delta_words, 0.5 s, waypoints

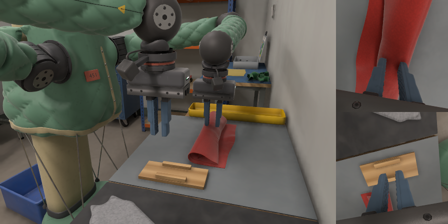R -20 199 450, 0 100 0, -95 0 32, 13. L 124 271 657, 0 100 0, -95 0 32, 20. Base. Camera 332, -1 34 94, 100 2 0

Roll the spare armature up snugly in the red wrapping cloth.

R right 0 tipaway 0 L right 41 up 11 near 14 tipaway 0 B500500500
